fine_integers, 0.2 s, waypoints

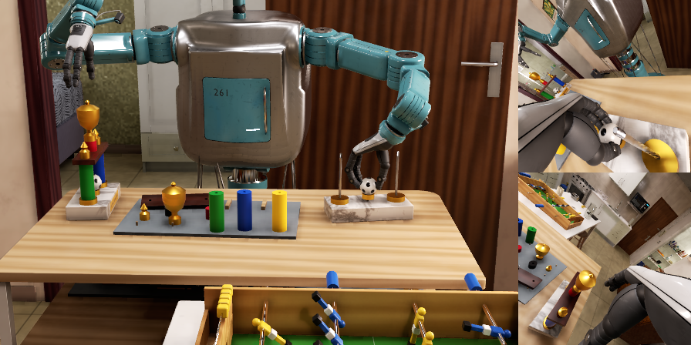R 462 -329 317, 0 0 -100, 100 0 0, 96, tips 15 -12 123, 21 106 124, 4 106 125. L 487 401 82, -1 0 -100, 34 94 0, 33, tips 15 -22 124, 25 -70 125, 5 -70 125. Base. Camera 2275 473 617, -94 -18 -27, -19 98 -1
46212,-32861,31669,22203,22222,-4,9600,1503,-1200,12308,2122,10561,12426,404,10631,12533,48664,40099,8230,-5380,-30810,-30,3342,1541,-2151,12419,2458,-6994,12504,528,-6991,12485,0,0,0

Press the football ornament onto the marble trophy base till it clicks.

46212,-32869,31670,22205,22221,-3,9600,1500,-1198,12309,2123,10560,12426,403,10630,12534,48688,40093,7292,-5376,-30819,-36,1949,1937,-6040,10900,2169,-4958,11827,511,-5049,11707,3,31,2
